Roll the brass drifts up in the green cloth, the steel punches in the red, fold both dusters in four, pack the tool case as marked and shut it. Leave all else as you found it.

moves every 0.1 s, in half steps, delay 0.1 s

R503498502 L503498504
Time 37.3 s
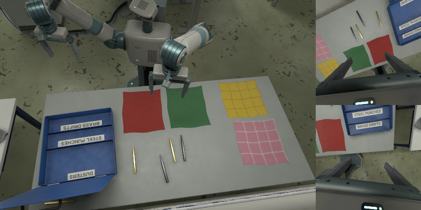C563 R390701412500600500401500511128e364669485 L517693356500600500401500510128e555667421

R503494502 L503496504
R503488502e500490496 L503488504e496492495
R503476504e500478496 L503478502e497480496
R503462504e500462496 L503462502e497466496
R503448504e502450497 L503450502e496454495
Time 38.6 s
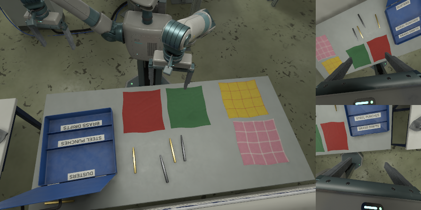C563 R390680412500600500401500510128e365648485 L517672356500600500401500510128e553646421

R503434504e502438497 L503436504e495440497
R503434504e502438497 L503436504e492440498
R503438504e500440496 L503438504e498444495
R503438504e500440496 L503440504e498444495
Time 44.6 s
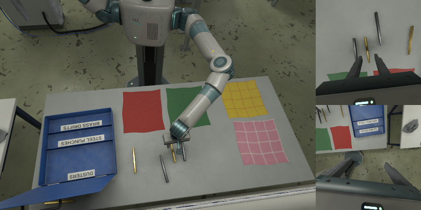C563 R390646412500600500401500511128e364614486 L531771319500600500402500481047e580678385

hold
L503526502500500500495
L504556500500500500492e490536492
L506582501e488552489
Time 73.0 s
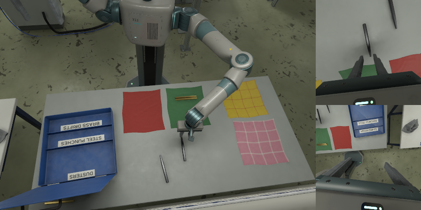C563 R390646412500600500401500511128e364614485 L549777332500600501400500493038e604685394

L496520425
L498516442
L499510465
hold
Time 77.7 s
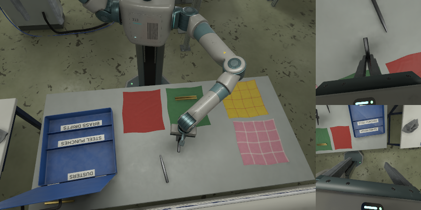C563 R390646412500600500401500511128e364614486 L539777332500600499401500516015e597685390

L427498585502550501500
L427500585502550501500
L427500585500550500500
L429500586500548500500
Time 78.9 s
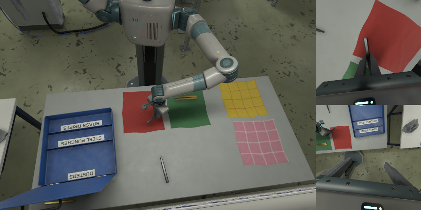C563 R390646412500600500401500510128e364614485 L506778370500600500440500580015e584682385

L429498586500550500500
L429498586500548500500
L430498585500548500500
L431502583502548501500e426500484
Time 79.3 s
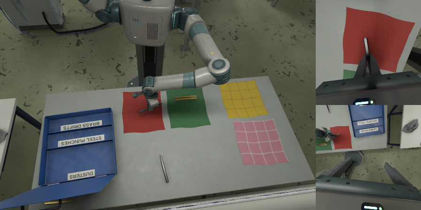C563 R390646412500600500401500511128e364614485 L495779382500600499463501593015e573682382

L436510577502544501500
L445522566502540501500
L462540548
L479556529500516500500
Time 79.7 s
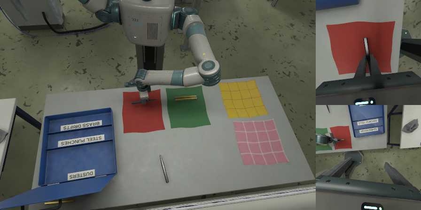C563 R389646412500600500401500511128e364614485 L485781393500600500485500599015e562684380

L492560514
L499556506
L501544503499500502500
L501532503
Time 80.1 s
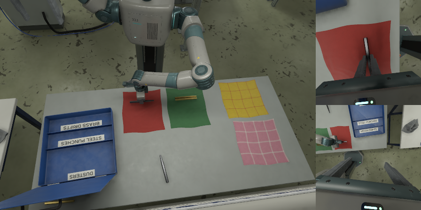C563 R390646412500600500401500510128e364614485 L483790396500600500490500599015e560690379

L503522504
L503514504
hold
L502502501
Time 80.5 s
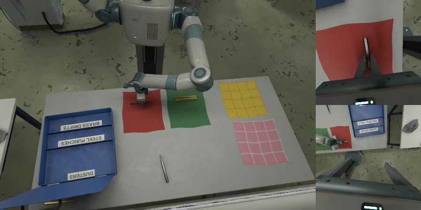C563 R390646412500600500401500511128e364614485 L483794396500600500489500599015e559693379

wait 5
L503498502
hold
hold
L503498502500500500513
hold
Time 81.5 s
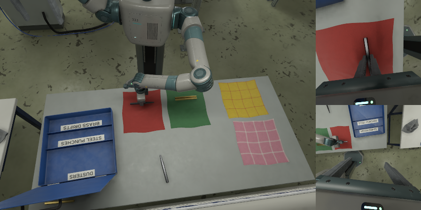C563 R390646412500600500401500511128e364614485 L483794396500600500489500599015e560693379

hold
hold
hold
hold
L503490502500500500504
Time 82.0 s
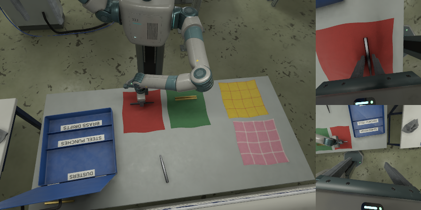C563 R390646412500600500401500511128e364614485 L483794396500600500489500599028e560693379

L503478502
L503456502e508466502
L502432501e507450504
L501430503e504448505
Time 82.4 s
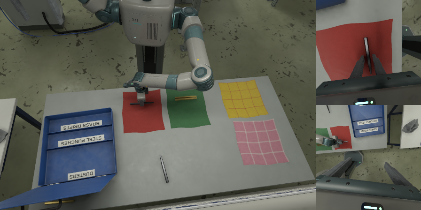C563 R390646412500600500401500511128e364614485 L484789396500600500490500599032e560689379

L501448503
hold
hold
hold
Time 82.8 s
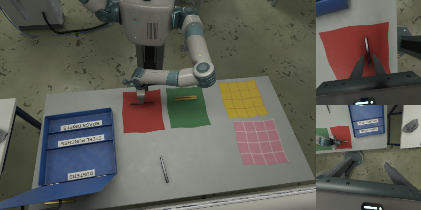C563 R389646412500600500401500511128e364614485 L483783396500600500489500599032e561684380

hold
hold
L508496486499492502500
L512494470496484503500
L521494445495470504500
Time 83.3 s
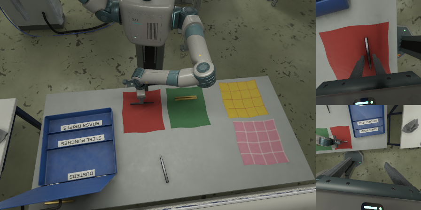C563 R389646412500600500401500511128e364614485 L484783395500600500488500599032e562684380

L527492428493460505503
L531492416493454505500
L533492413493452505500
L535490409493450505500
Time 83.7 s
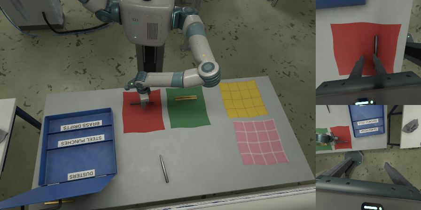C563 R390646412500600500401500510128e364614485 L487782384498600497469503595035e569685381

L535490409493450505500e535498508
L535490409490450506500e530496508
L535490409490450506500e530496508
L535490409490450506500e528500507
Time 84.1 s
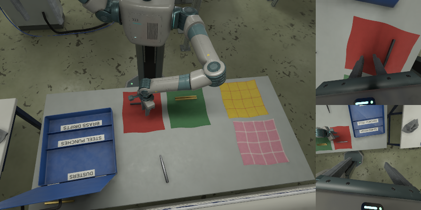C563 R390646412500600500401500511128e364614485 L492781371497600492445505583035e574684382

L536490408493450505500e520506505
L536492408493450505500e514502503
L535492409493450505500e514504503
L536490410490450506500
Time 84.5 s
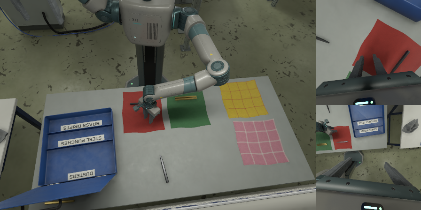C563 R390646412500600500401500511128e364614485 L497780356497599488425506566035e577684383

L536490410490450506500
L536490410490450506500
L536490410491450504500
L535490409493450505500
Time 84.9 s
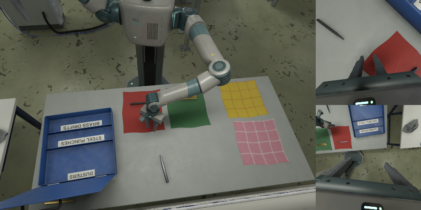C563 R390646412500600500401500510128e364614486 L502778342498598482410506544035e579685383

L535490409493450505500e490508497
L535490409492450507500e482504495
L536490410490450506503e481506494
L536490410490450506500e481510494
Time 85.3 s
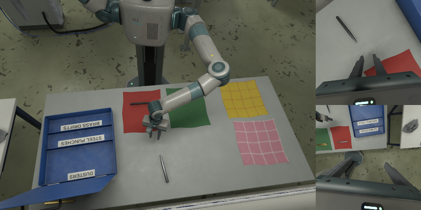C563 R390646412500600500401500511128e364614486 L507777328500598479402504518035e577686383

L539490410491450504500e474512493
L538492411491450504500
L536494410491450504500
L535498409493458505500
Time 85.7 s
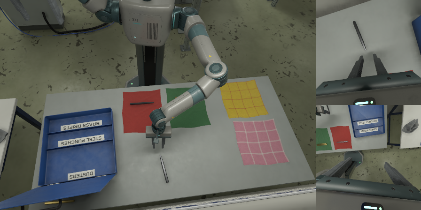C563 R390646412500600500401500510128e364614486 L512776314504597475400502492038e574688382

L533504408494468503500
L532514410
L529520415
L527520428
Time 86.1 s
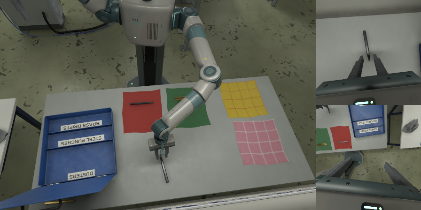C563 R390646412500600500401500511128e364614486 L517777300507596474403500476038e566693380

L521518443
L512510466497500501500
hold
hold
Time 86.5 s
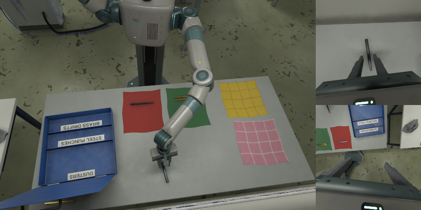C563 R390646412500600500401500510128e364614486 L520780291507596474403500475038e561697379

L503498499
hold
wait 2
L502508501
L502520501500500500497e482510499
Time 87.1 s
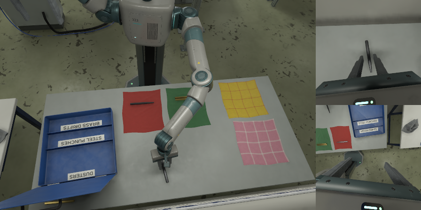C563 R390646412500600500401500511128e364614486 L520780291507596473403500475038e561698379

L503536499e479524500
L504546497500498500497e475534500
L505552496e476542502
L505550496e474540501
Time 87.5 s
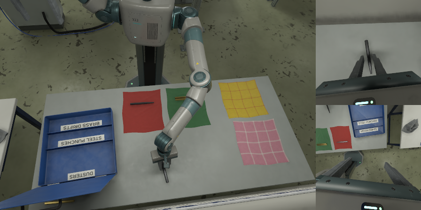C563 R390646412500600500401500511128e364614486 L520786290507596473403500475034e559701379

L503540499
L502532501
L502520501
L503512502
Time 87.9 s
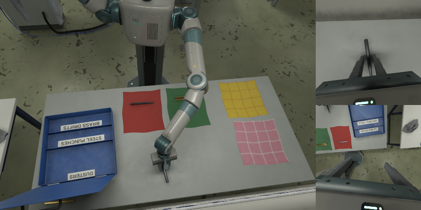C563 R390646412500600500401500511128e364614486 L520792290507596473403500474034e557705379

hold
L503502504
hold
L503500504500500500494
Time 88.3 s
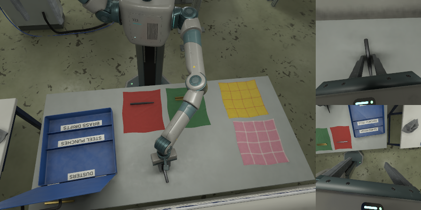C563 R390646412500600500401500510128e364614486 L520794289507596473403500474034e556706379

hold
L503498504500500500494
hold
hold
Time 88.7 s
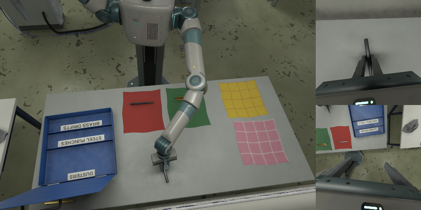C563 R390646412500600500401500511128e364614486 L520794290507596474403500474022e556706379

hold
L501498503500500500494
hold
L501498503500500500494
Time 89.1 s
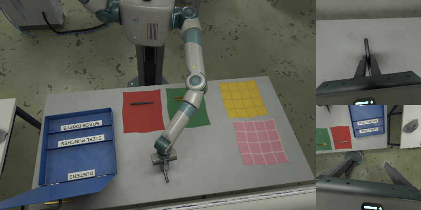C563 R390646412500600500401500511128e364614486 L520794290507596474403500474016e556706379

hold
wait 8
L503482504
L503466504
L503440502
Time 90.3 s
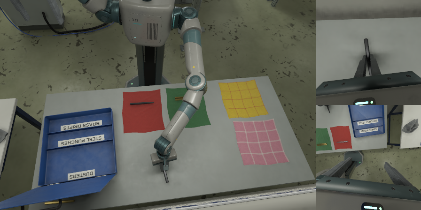C563 R390646412500600500401500511128e364614486 L520793290507596474403500474015e556705379

L502422505
L497412517499504502500
L491416532499512502500e539440504
L483436555500524500500
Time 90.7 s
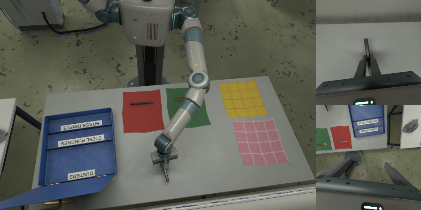C563 R390646412500600500401500510128e364614486 L520783290507596473403500475015e561698379

L478458577500534500500
L470478595500542500500
L467488605500548500500
L465494609502550501500
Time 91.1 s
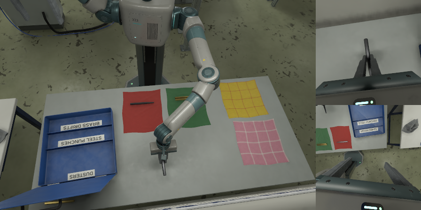C563 R390646412500600500401500511128e364614486 L516776301502596472400500492015e573691381

L464496610502550501500e557482516
L464496610502550501500e547482515
L463498612502548501500
L463496612500550500500
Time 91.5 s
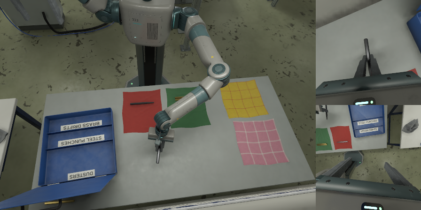C563 R390646412500600500401500511128e364614486 L510776317495596472402500518015e582687384

L463496612500550500500
L463496612500550500500
L463496612502550501500e523494508
L463496612502548501500e515490506
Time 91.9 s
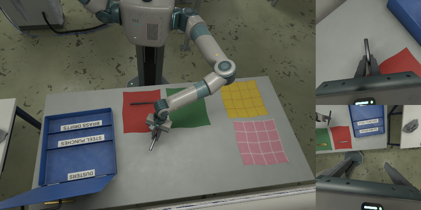C563 R390646412500600500401500511128e365615485 L505776334488596474410500543015e587686386

L463496612502548501500
L463498612500548500500
L464496613500550500500
L464496613500550500500
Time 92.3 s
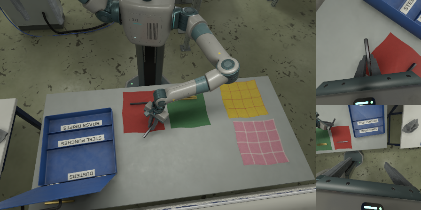C563 R390646412500600500401500510128e364614485 L499776350482596478423500564015e589685387

L464496613500550500500
L464496613500550500500e492494498
L464496613500550500500
L464496613503550499500
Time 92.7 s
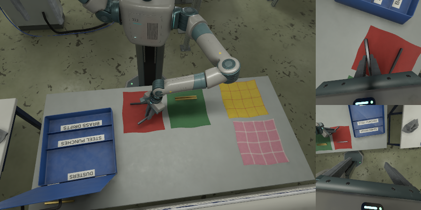C563 R390646412500600500401500511128e364614485 L493775367477596483442501582015e589684387

L466498614503550499500
L466498614502548501500
L466498614500548500500e467498489
L466502609500548500500e464500487
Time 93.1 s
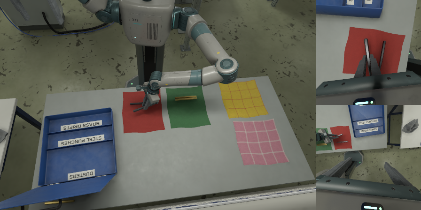C563 R390646412500600500401500511128e364614485 L488775384474596490465500594015e585684385

L470508603500546500500e459504487
L478528577500536500500e464518487
L488548550
L494560527
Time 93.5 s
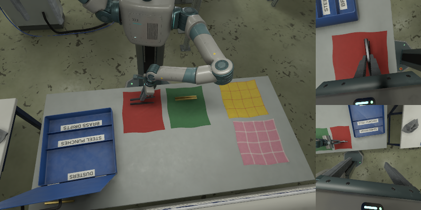C563 R390646412500600500401500510128e364614485 L483778398473596496487501599015e580686383

L500564512
L502554505
L501540503
L501526503
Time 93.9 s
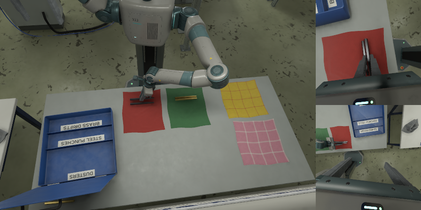C563 R390646412500600500401500510128e364614485 L483787400472596497490500599015e578693382

L501516503
hold
hold
hold
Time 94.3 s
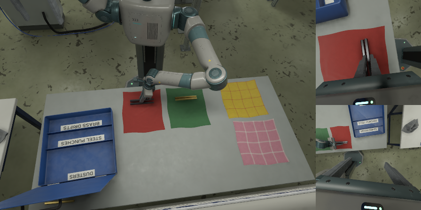C563 R390646412500600500401500511128e364614485 L483790400473596497490501599015e578695382

hold
L503500502500500500511
hold
hold
hold
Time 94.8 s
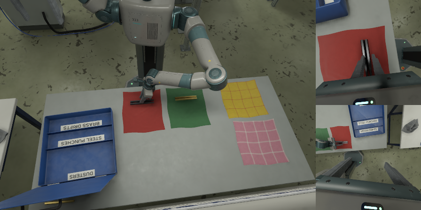C563 R390646412500600500401500511128e364614485 L483790400473596497490500599026e578695382

L501498503
hold
L501490503500500500504
L502476501
L502454501500500500504
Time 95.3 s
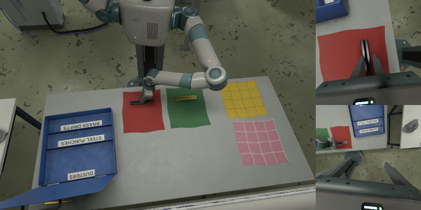C563 R390646412500600500401500511128e364614485 L483789400473596497490500599030e578695382

L502432501
L502412501e510432508
L501398503e510420510
L503398504e511420513
